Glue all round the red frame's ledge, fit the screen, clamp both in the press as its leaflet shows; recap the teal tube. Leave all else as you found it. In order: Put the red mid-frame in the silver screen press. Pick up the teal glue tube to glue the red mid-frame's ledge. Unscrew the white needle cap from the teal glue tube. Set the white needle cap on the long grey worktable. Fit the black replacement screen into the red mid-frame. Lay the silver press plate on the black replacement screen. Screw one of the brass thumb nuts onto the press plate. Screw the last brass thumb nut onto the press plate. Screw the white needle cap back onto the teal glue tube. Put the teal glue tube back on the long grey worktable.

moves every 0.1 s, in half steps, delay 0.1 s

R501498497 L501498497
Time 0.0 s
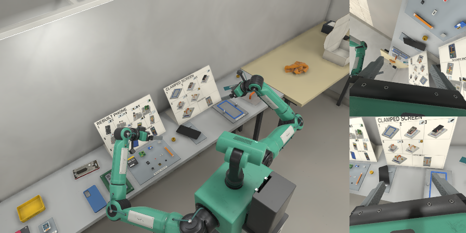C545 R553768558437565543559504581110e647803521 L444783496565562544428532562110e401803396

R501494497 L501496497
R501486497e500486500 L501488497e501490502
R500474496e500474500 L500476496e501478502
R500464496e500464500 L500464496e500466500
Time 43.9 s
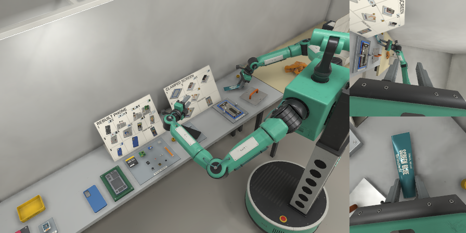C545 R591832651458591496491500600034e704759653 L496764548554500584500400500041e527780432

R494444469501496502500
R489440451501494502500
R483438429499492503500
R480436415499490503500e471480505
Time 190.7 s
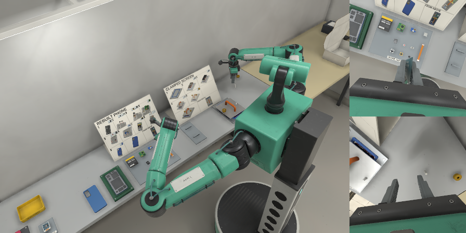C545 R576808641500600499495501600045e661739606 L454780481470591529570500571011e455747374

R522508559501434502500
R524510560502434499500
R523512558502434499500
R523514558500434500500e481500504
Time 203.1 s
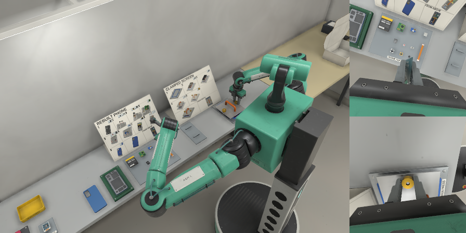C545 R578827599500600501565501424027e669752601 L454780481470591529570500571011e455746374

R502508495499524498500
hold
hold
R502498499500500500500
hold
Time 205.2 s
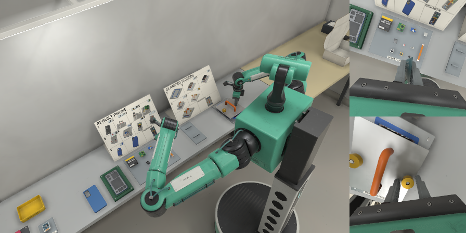C545 R578828599500600500525500597037e668750602 L454780481470591529570500571011e455746374

R502498499500392500500
R502498499498392501500e495492503
R502498499498390501500
R502498499500390500500
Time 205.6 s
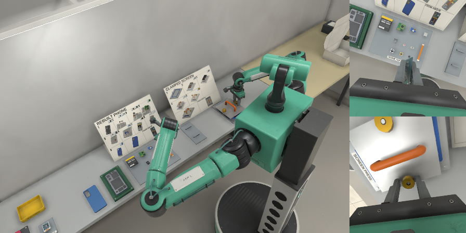C545 R578828599500600500447500585037e668749602 L454780481470591529570500571011e455746374

R501498497500390500500
R501498497500390500500e493490504
R502500499500390500500
R500498500500390500500
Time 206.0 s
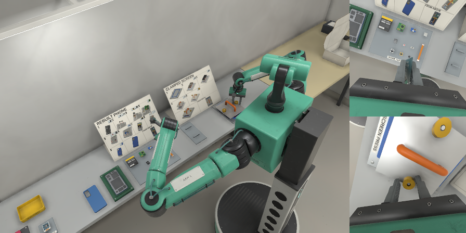C545 R578828599500600501402500519037e667748603 L454780481470591529570500571011e455746374

R502498499499390498500
R502498499499390498500
R502498499500390500500
R502498499500390500500
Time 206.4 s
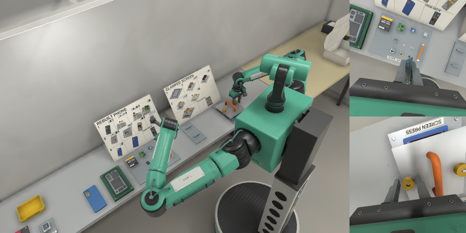C545 R578828599500600500414500450037e667747603 L454780481470591529570500571011e455746374

R502498499500390500500e495492503
R502500499500404500463
R499500498500480500500
R501500497500562500500
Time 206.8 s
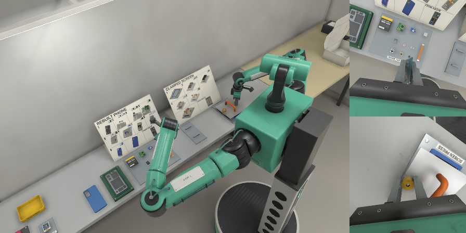C545 R578828599500600501474501403027e667746603 L454780481470591529570500571011e455746374

R501500497500604500500
R502500499500612500500e494502501
R502500499500610500500
R502500499500610500500
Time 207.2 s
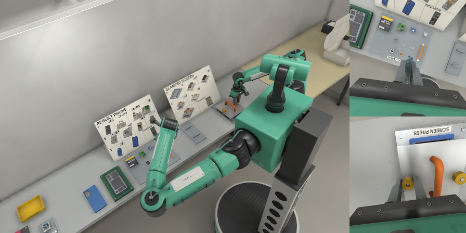C545 R578828599500600500423500436027e667747603 L454780481470591529570500571011e455746374

R503500501500610500500
R503500501500610500500
R503500501502610499500
R504500500502610499500e498502501
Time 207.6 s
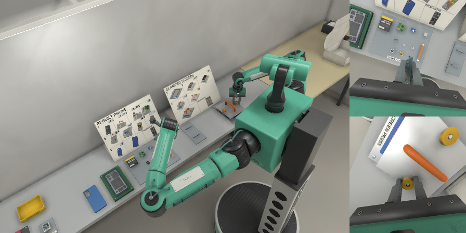C545 R578828599500600500402500522027e667748603 L453780481470591529570500571011e455746374

R505500502502610499500
R507500501502610499500
R507500501502610499500
R506500499502610499500
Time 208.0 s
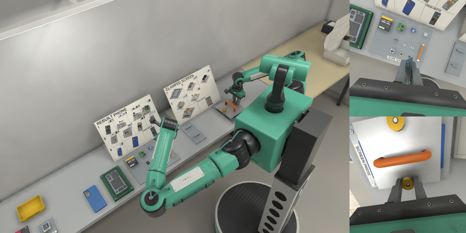C545 R577828599500600500449500586027e667749603 L453780481470591529570500571011e455746374

R508500498502612499500e500500500
R508500498502610499500
R508500498501610497500
R507500496501610497500
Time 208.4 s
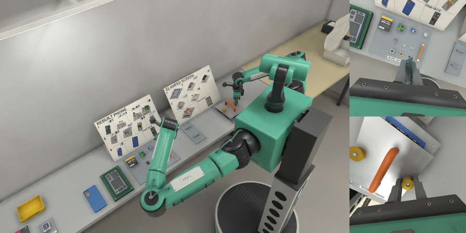C545 R577828599499600500518500598027e668750602 L453780481470591529570500571011e455746374

R509500495501610497500
R509500495501610497500
R508500493501610497500e498502501
R508500493499610498500e497498502
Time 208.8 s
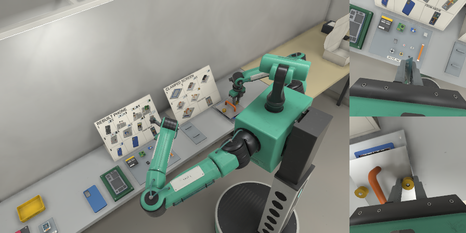C545 R577828600499600500589501545027e668752602 L453780481470591529570500571011e455746374

R506500494499610498500
R505500493499610498500
R505500493499610498500
R505500493499610498500
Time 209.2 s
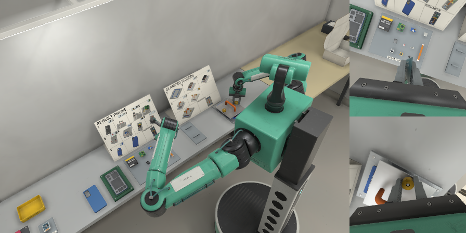C545 R578828600499600501594501465027e669752602 L454780481470591529570500571011e455746374

R503500494499610498500
R503500494499602498500
R502500495500564500500e492500502
R502500495
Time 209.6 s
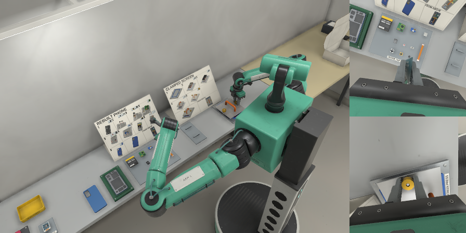C545 R578828599500600501544501410027e669754601 L454780481470591529570500571011e455746374

hold
hold
R502498499500500500500
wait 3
R501498497499454498510
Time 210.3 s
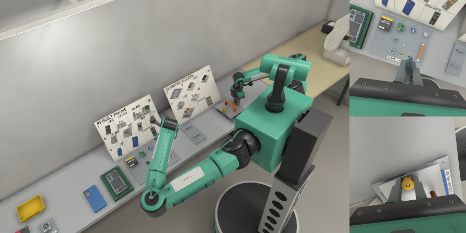C545 R578828599500600501540501408027e669753601 L454780481470591529570500571011e455746374

R500500496499408498500
R500500496500390500500
R501498497500390500500
R502498499500390500500e497490504
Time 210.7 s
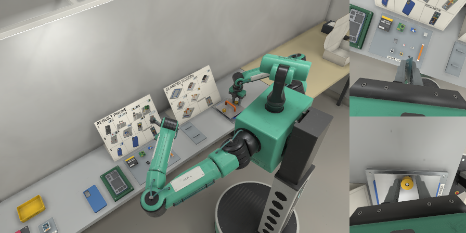C545 R578829599500600500581500441037e668753601 L454780481470591529570500571011e455746374

R502498499498390501500
R502498499498390501500
R502498499500390500500
R502498499500390500500
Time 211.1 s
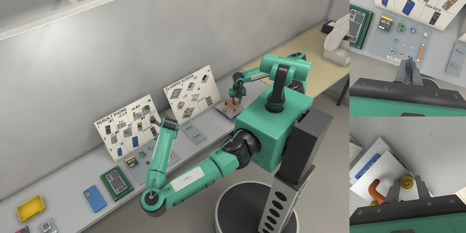C545 R578829599500600500598500519037e668752602 L454780481470591529570500571011e455746374

R502500499500390500500e495494503
R502500499500390500500
R502498499500390500500
R501498497500390500500
